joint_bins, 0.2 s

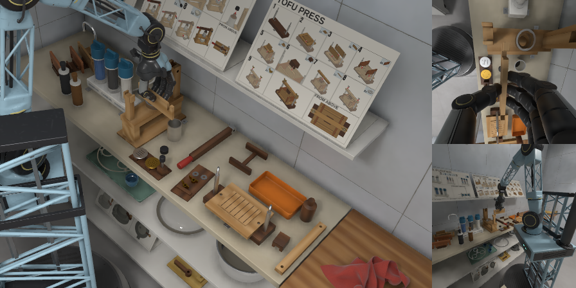R joints 49 6 -18 124 3 44 -7, 265 -464 278, 5 -11 -99, 47 -88 12, 4, tips 0 -15 175, 30 13 177, 0 13 178, -30 13 177. Torso joints 479. Camera -1097 -153 1422, 66 -27 -70, -30 -95 9

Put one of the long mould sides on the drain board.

140 129 120 129 133 126 104 0 128 128 128 128 128 128 128 128 128 128 128 128 128
